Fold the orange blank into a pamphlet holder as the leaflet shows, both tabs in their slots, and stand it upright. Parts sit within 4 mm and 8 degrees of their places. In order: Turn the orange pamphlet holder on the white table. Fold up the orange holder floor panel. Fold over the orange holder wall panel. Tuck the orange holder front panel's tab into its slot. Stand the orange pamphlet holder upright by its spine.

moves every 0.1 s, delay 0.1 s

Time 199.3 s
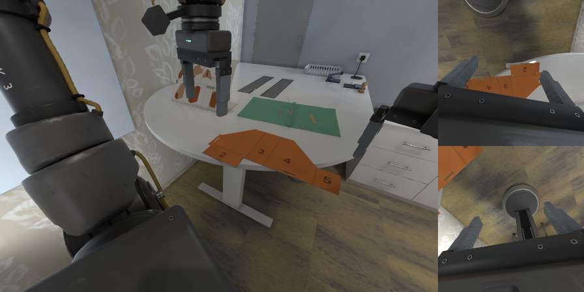C536 R577547298500600500560500420110e577485235 L495532335500600500440500580110e433473318 E553536

hold
R500498500 L500498500
R500494500e500494500 L500494500e500494500
R500488499e501487500 L500488500e500488501
R500482499e502481500 L500482499e499481501
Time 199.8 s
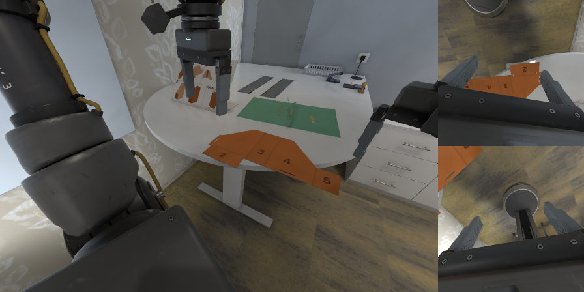C537 R577547298500600500560500420110e577484235 L495532335500600500440500580110e433473318 E553536

R500477499e499478500 L500477499e500478499
R500472500e494476500 L500472499e502475495
R500473500e495476500 L500473500e502476496
R500477500e499478500 L500477500e501477499
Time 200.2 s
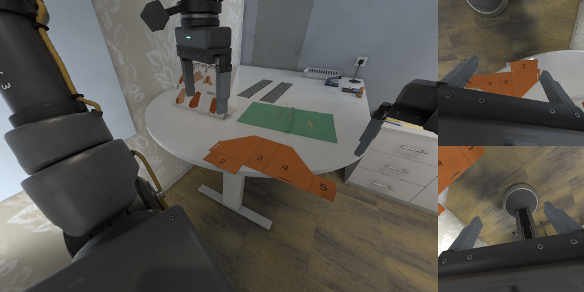C536 R577546298500600500560500420110e575484235 L495531335500600500440500580110e434472316 E553536

R500479500e501478500 L500479500e500478501
R501478500e500478500 L500478500e500478500
R501477500e499478500 L500477500e500478500
R500478500e501479500 L500478499e500478500
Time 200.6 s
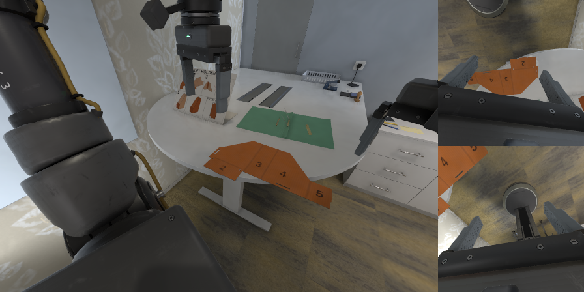C537 R577546298500600500560500420110e575484235 L495531335500600500440500580110e434472316 E553536

R499478499e501478500 L500478499e500478500
R500478499e501478500 L500478500e500478500
R500478500e500478500 L500478500e500478500
R500479500e500478500 L500479500e500478500
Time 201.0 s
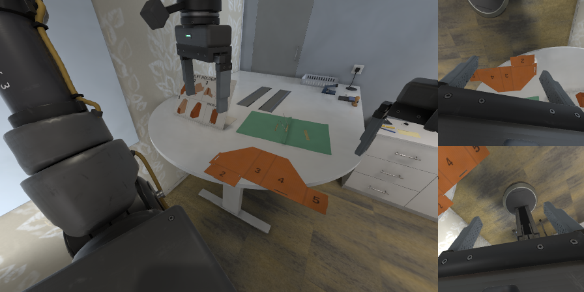C536 R577546298500600500560500420110e576484235 L495531335500600500440500580110e434473316 E553536

R500478500e500478500 L500478500e500478500
R500478500e500478500 L500478500e500478500
R500478500e500478500 L500478499e500478501
R500478500e500478500 L500478499e500478500
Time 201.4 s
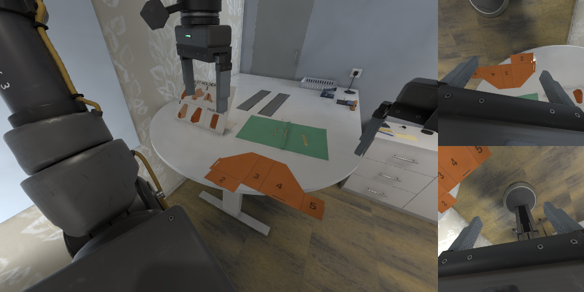C536 R577546298500600500560500420110e576484235 L495531335500600500440500580110e434473316 E553536

R500480500e503479500 L500480500e499479502
R500485500e507481500 L500485500e497482506
R501491499e506488500 L500491500e498489505
hold
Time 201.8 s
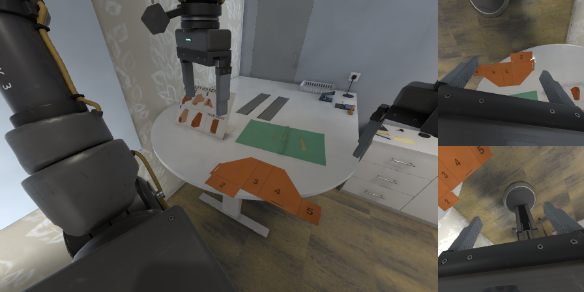C536 R577548298500600500560500420110e578485235 L495533335500600500440500580110e433474318 E553536

hold
R500499500
hold
hold
B501500502
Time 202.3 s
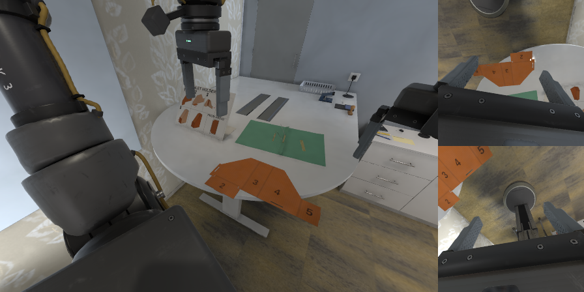C536 R577547298500600500560500420110e577485235 L495533335500600500440500580110e433473318 E553536

B505500509
B510500520
B516500531
R501501503 B521501541
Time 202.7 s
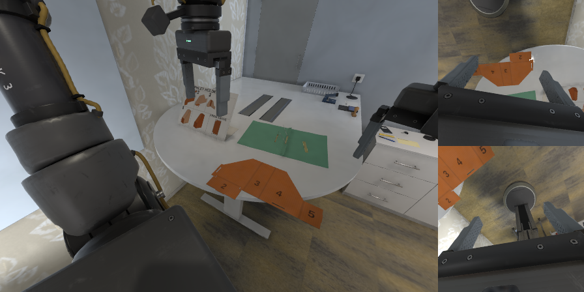C536 R577547298500600500560500420110e578485238 L495532335500600500440500580110e433474319 E553536

R500501504 L501501503 B526501551
B531502559
L499500501 B535502566
B538502572
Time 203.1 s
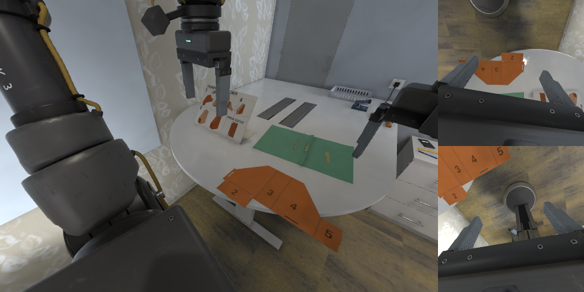C536 R577547299500600500560500420110e578485239 L495533335500600500440500580110e432474318 E553536

L499500501 B540503577
R500500501 B541503580
B542503582
B542503579
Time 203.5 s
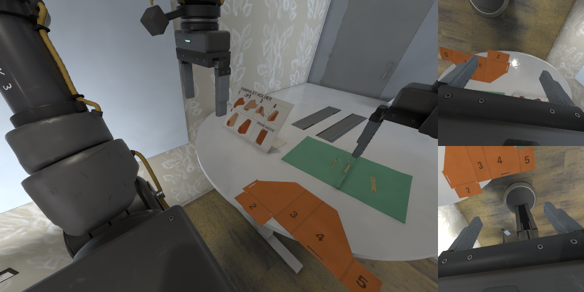C536 R576547299500600500560500420110e578485240 L495532335500600500440500580110e431474318 E553536

B542503579
B540503575
B536503571
B533503564
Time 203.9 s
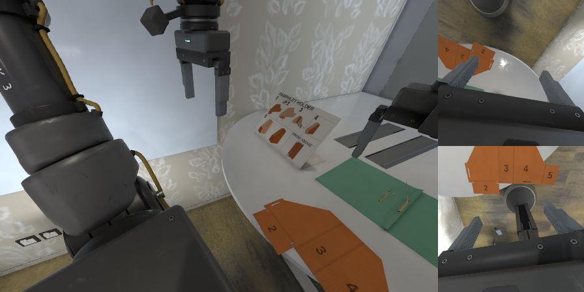C537 R576548299500600500560500420110e577485239 L495533335500600500440500580110e431474317 E553536

L498499498 B530502555
B526502546
R500499498 B520501538
L501499498 B515501528
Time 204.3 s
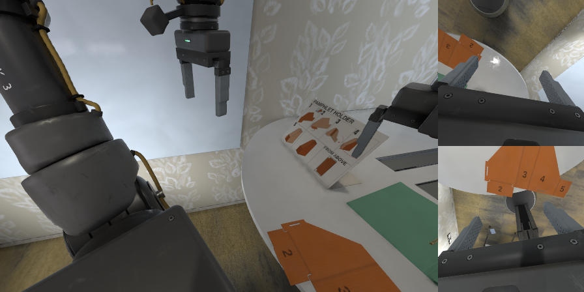C537 R576547299500600500560500420110e577485236 L495533335500600500440500580110e432473317 E553536

R500499497 B509501517
R500499497 L500499497 B503501508
hold
R499499497
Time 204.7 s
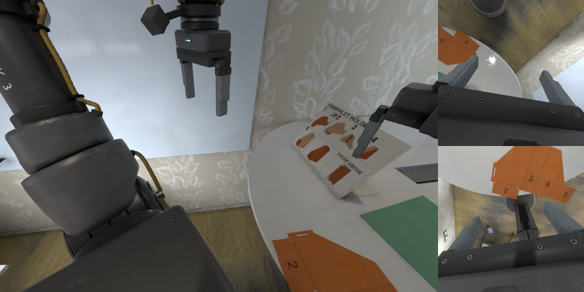C537 R577547298500600500560500420110e577485235 L495533335500600500440500580110e433473317 E553536

hold
hold
hold
hold
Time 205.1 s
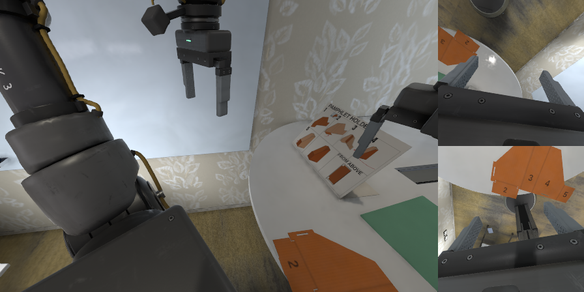C536 R577547298500600500560500420110e577485235 L495532335500600500440500580110e433473318 E553536

hold
hold
B500500500 E497501
E480509
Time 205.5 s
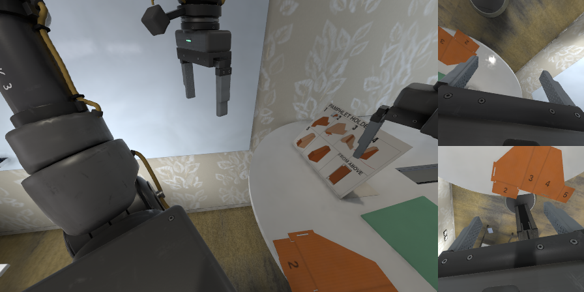C536 R577547298500600500560500420110e577485235 L495532335500600500440500580110e433473318 E553536

E451523
E416538
E387551
E373558
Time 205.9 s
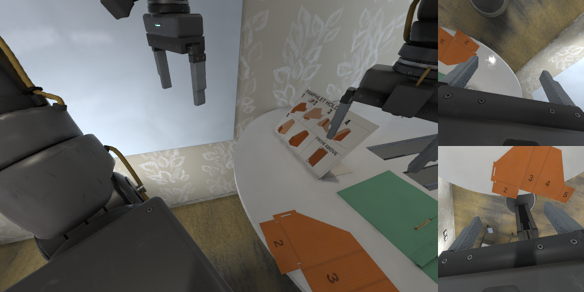C542 R560545314500600500576500435110e574482252 L472530332500600500424500565110e415471301 E540542

E375557
E394548
E427533
hold
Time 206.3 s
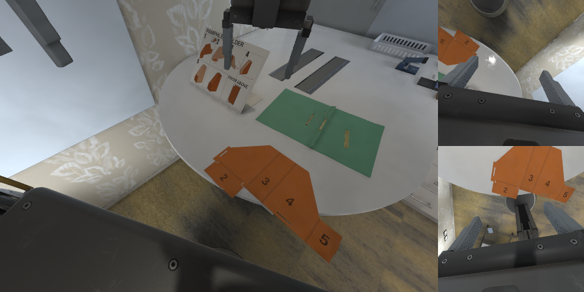C555 R512541334500600500598500480110e554478287 L427526307500600500402500520110e391467254 E512555

hold
hold
hold
hold
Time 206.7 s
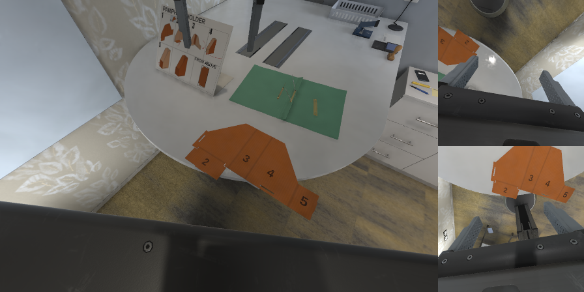C558 R503540335500600500599500489110e549477292 L420525301500600500401500511110e390466244 E506557

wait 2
L500500500
L497501500501501499500
L494502500501502497500
L489503499502502494500
L485505499503503492500e476517489
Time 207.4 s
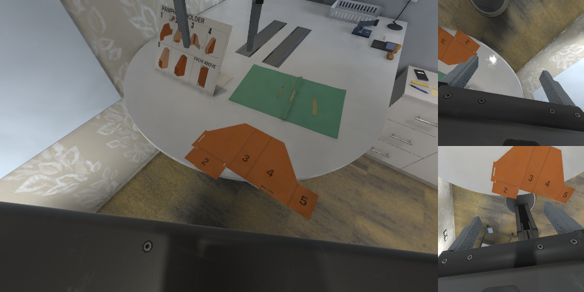C558 R502540335500600500599500489110e549477292 L418526301503600501401503513110e385469243 E506557

L481508500505505490500e471523486
L479512501506507488500e466529486
L479516502506509487500e462536488
L481520504507511485500e459543491
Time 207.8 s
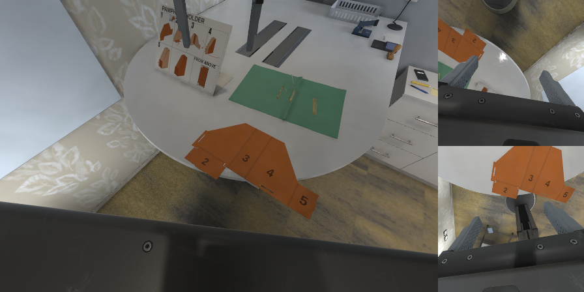C558 R503540335500600500599500489110e549477292 L411530301518598507404517521110e372480238 E506557

L484523506508513484500e459550494
L489527509510515484500e459556499
L495530512511517483500e461561505
L502531515512518483500e466563513
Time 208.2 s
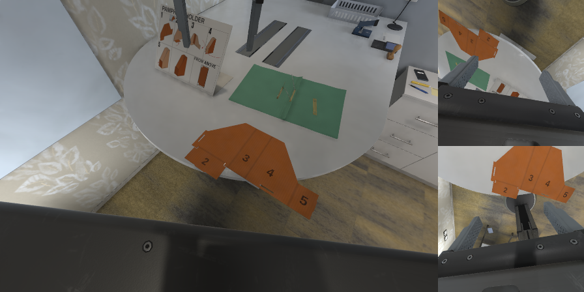C558 R503540335500600500599500489110e549477292 L405540304542590513416534542110e356503237 E506557

L510532518512520484500e471565521
L520531520513522484500e477565530
L529529522514524485500e484561537
L537525522516525486500e491557542
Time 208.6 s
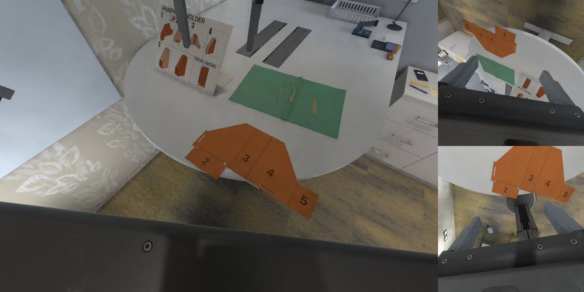C558 R503540335500600500599500489110e549477293 L410552311566575511441541570110e346529249 E506557

L543521521516525488500e498552548
L548515519516524489500e504546551
L550512516515523490500e508538553
L551507512515523491500e513528553
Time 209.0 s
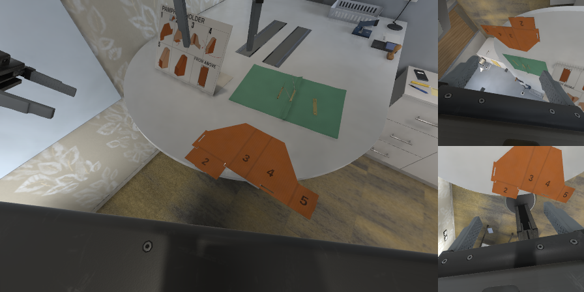C558 R503540335500600500599500489110e549477292 L428560319579561500477530592110e347548269 E506557

Re500500500 L550505508514522493500e517520550
L547503505513520494500e517513546
L542501502512518496500e519508540
L535499500511515496500e517505533
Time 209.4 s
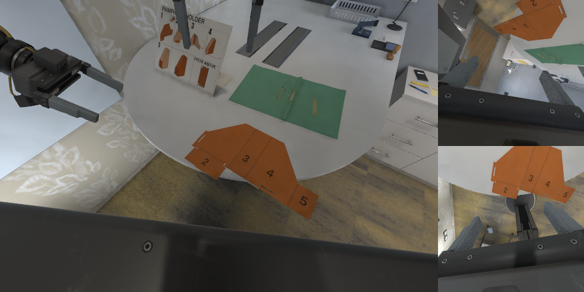C558 R503540335500600500599500489110e549477292 L447562322583554486509512599110e354554288 E506557

L529499498509513497500e516503527
L523499498507510498500e513500521
L516499499505506499500
L509500499503503499500
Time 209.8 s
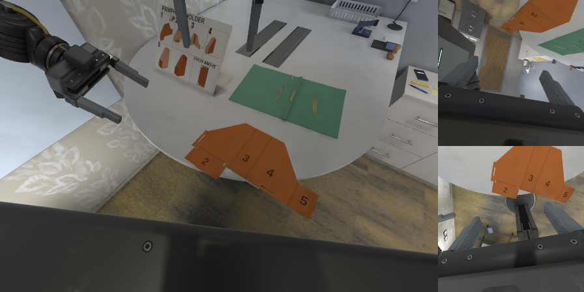C558 R503540335500600500599500489110e549477292 L458562322582553478526500597110e360555298 E506557

hold
hold
hold
hold
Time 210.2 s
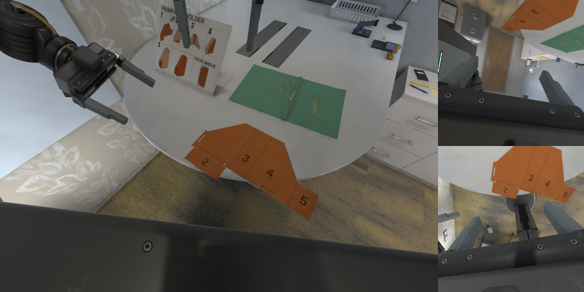C558 R503540335500600500599500489110e549477292 L460562322582553478527498596110e360555298 E506557

L504508504502501504500
L509517508505502509500
L516529514508504515500e523486530
L520539518510505520500e528475537
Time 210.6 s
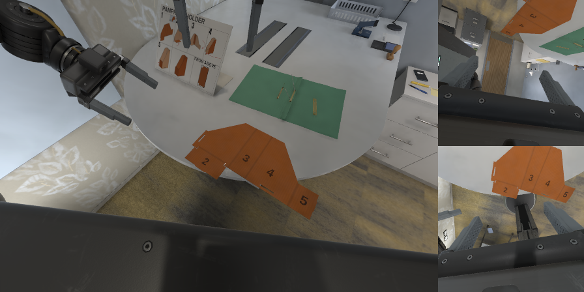C558 R503540335500600500599500489110e549477293 L462567324577560479529496596110e365553305 E506557

L522548522512506523500e535471540
L521552524513506523500e540472538
L519554524512506523500e544472536
L517554524510506522500e548473534
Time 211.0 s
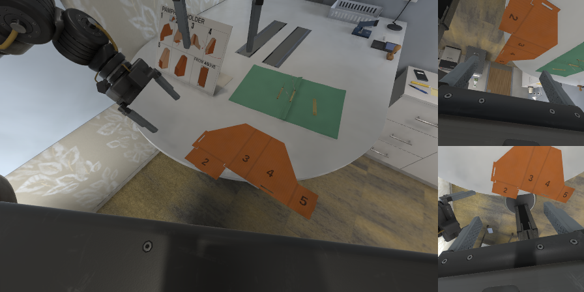C558 R503541335500600500599500489110e549478292 L470587333554583484539492591110e381542320 E506557

L515555524509506521500e554477532
L514554525509506520500e557478529
L514555525508507519500e562486527
L514553525507506518500e563496524
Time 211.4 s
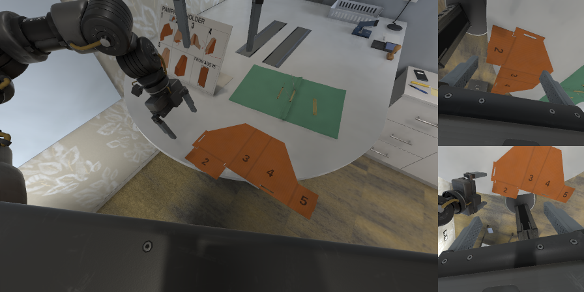C558 R503540335500600500599500489110e549477292 L476609343526596491550494586110e403534333 E506557

L512550523506505516500e559507520
L510544520506505514500e552513515
L507534514504504510500e539513509
L505523509503502507500
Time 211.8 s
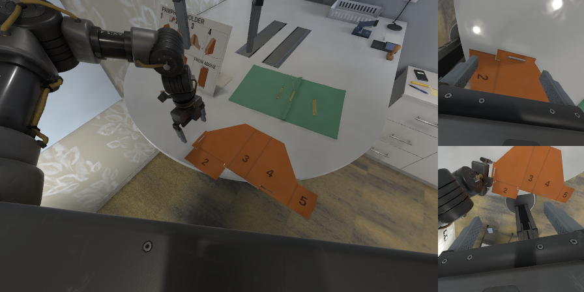C558 R502541335500600500599500489110e549478292 L480628351504600498558500582110e424538339 E506557

L502511504
L501504501501500501500
hold
hold
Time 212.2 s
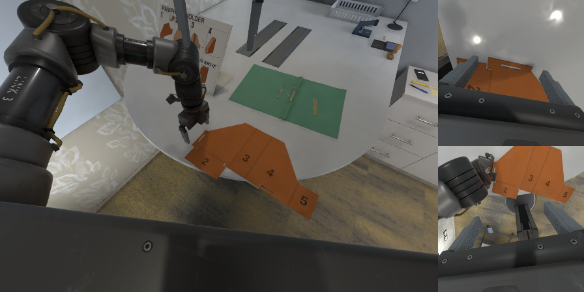C558 R503540335500600500599500489110e549477292 L481632353500600499558501581110e428539339 E506557

hold
L501508500
L500515499
L500518498
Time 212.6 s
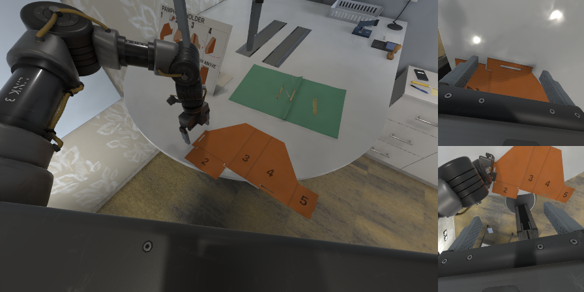C558 R503540335500600500599500489110e549477292 L481635353500600499558501581110e428541340 E506557

L500516499
L500513500
L500510500500500500480
hold
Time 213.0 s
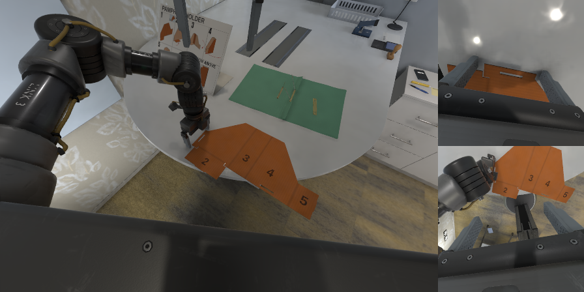C558 R503540335500600500599500489110e549477292 L481640353500600499558500581110e429545340 E506557

hold
hold
hold
hold
hold
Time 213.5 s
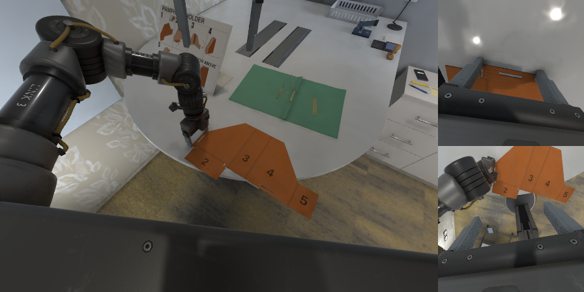C558 R503540335500600500599500489110e549477293 L481640353500600499558500581094e429545340 E506557

L500500500
L500498500
L500495501
L500493502500501500500
L497493510500505500500
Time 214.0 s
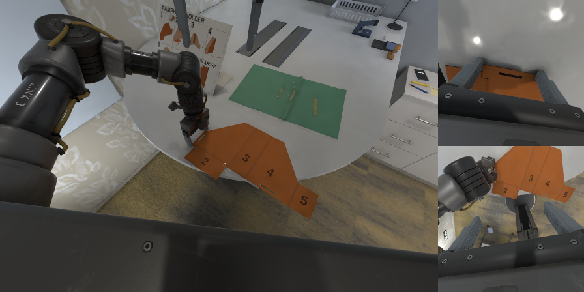C558 R503540335500600500599500489110e549477292 L481639353500600499559501581094e428544340 E506557

L493494521500510500500
L490495535500516500500
L490496544501521500500
L494498547501524500500
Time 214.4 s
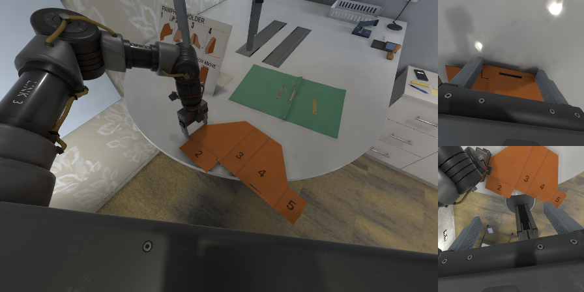C558 R503540335500600500599500489110e549477292 L478637366500600499574501567094e430541340 E506557

L499500544500525499500
L506500538500526500500
L511500531501526500500
L518499524501526500500
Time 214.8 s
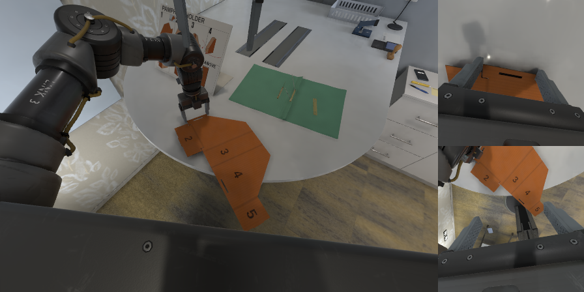C558 R503540335500600500599500489110e549477292 L479637381500600499593501536094e442541340 E506557

L522499518501526499500
L527500511501527500500
L530501505501526500500e535507495
Re501499501 L534502498500525500500e534510494
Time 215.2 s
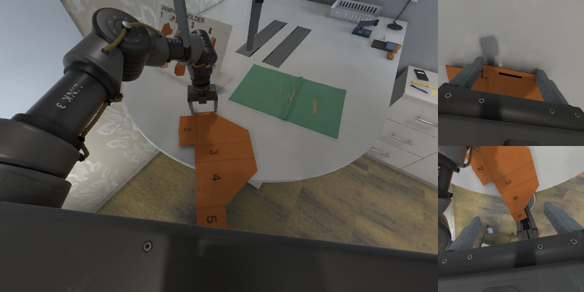C558 R503540335500600500599500489110e549478292 L490637387500600500600500499094e457544339 E506557

L534502493500523500500e529508493
L528504490500519500500e521505495
L520503492500513500500e515502495
L510507495
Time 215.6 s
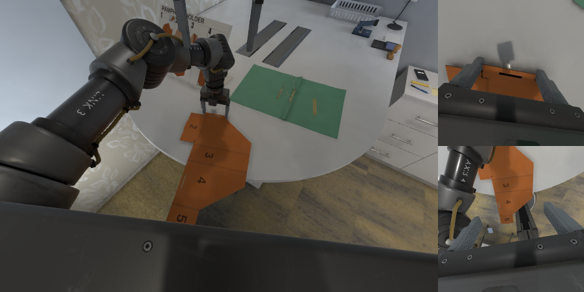C558 R502540335500600500599500489110e549478292 L501638384500600500596500472094e466546336 E506557

L503509498500502500500
hold
L499503501
L500501500
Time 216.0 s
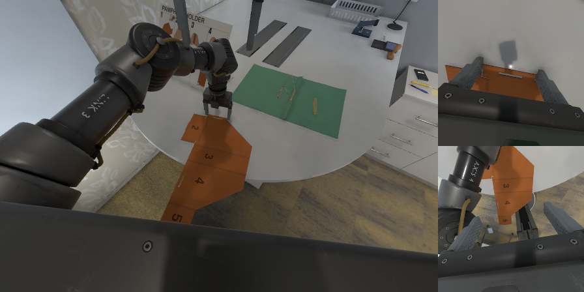C558 R503540335500600500599500489110e549477292 L502640383500600500596500471094e468547336 E506557

hold
hold
R502505503499495502497e510499504 L500501500500500500510
R504511505499489504490e519499506 L500499500500500500515
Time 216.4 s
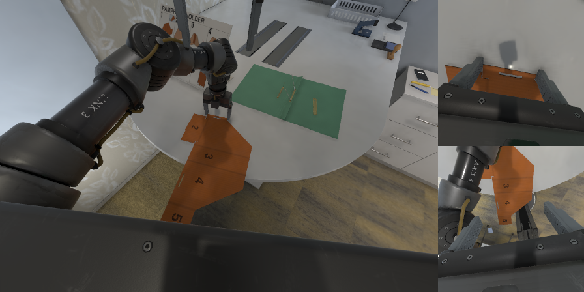C558 R503541336499600500600501491107e550477293 L502640383500600500596500471095e467547336 E506557

R508518508498482507500e529503511 L500493500
R510524510497476509493e532509516 L499485500500502500495
R511528511498473510500 L493479496500507500500
R510530511499472511493 L486478492500513500485
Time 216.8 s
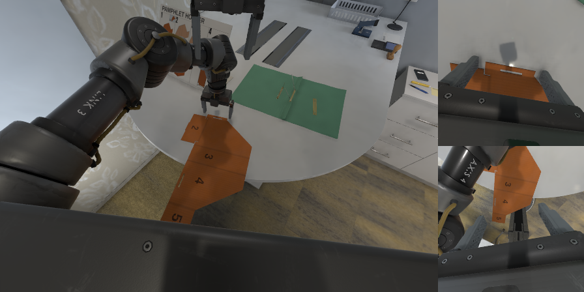C558 R506550339489599495597512522093e561481298 L500636383500600500594500467107e464543337 E506557

R509532511499471512500 L478478489500519501500
R508533510500471512493 L474479486500523501491
R509535510501472512500 L473482485499525501500
R510537510502472513493 L473485486499525501490
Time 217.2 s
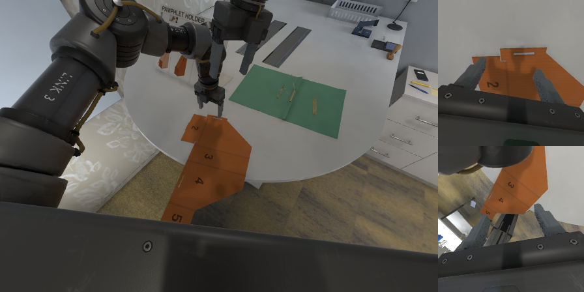C558 R510563344477596487577526557079e575490306 L491627378499600500580501440085e451531338 E506557

R510539510503472514500 L474488487499525501500
R510540510504473515493e524528514 L475491487499525501491e471487499
R509541510505473515500 L476494487499526501500e473492499
R508543509506474515496 L476496488499526501490e473493498
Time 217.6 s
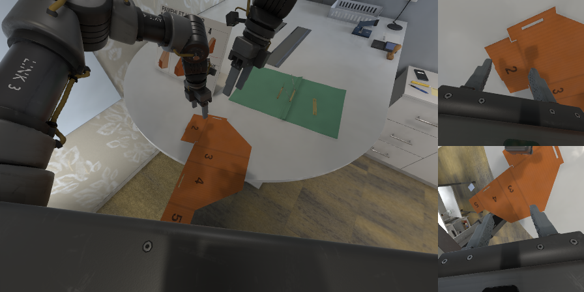C558 R514580348464591480543535583065e583502313 L481623372498600500554502416066e439525338 E506557

R507544509507475516500 L476499489499525501500e476495498
R507546509508475516500 L477502489499525501500e475502499
R508547509509475517500 L478505490499525501500
R508548509509476517500 L479508490499525501500
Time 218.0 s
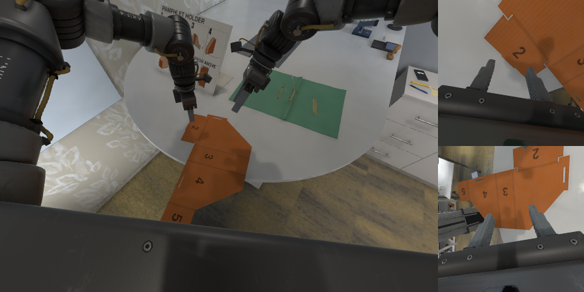C558 R517598351452584474503531595061e589516318 L472624368497600501521501402056e429524337 E506557

R507551509510477518500 L479511491499525501500e481506499
R506551508511478518500 L481512492499524501500e482511500
R506550507511479517500 L482513493499522501500
R505545506510481515500 L485513494499519501500
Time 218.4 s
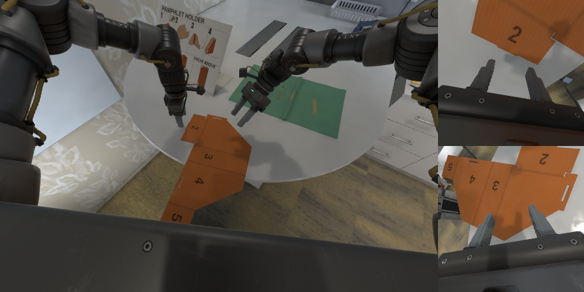C558 R519619355442575468467513593061e591534322 L464629365496600501487500401056e422527337 E506557

R504536505508486512500 L489510495499514501500
R503525503506491509500 L493507496500509501500e494507500
R502512501504496504500
L499501499500502500500
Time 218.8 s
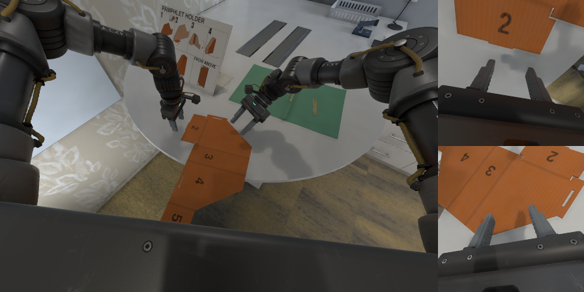C558 R521630356437570465452500588061e589545323 L460632363495600501473500404056e419529336 E506557

R500499500
hold
hold
R500509499 L502508498500499500500
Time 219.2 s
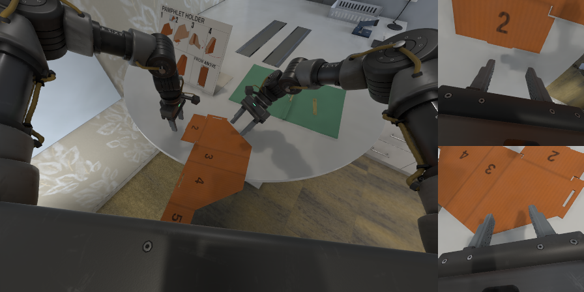C558 R521630356437570466452500588061e590544324 L460632364495600501472500404056e420529337 E506557

R500517499 L503516496
R499521498500499500500 L503519495
R499518499e496518501 L503516497
R499515499 L502513498
